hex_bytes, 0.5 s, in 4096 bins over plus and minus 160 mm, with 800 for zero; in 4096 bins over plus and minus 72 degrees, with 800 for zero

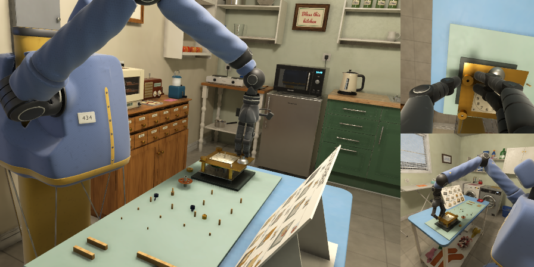R 197 365 1147, -1 100 0, -38 -1 -92, 27, tips 0 -26 176, 15 24 178, -15 24 178. Base. Camera 472, 2 26 96, 100 -8 0

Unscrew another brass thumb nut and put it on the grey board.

813806802801800E12D18800800800800800800800800800800800800
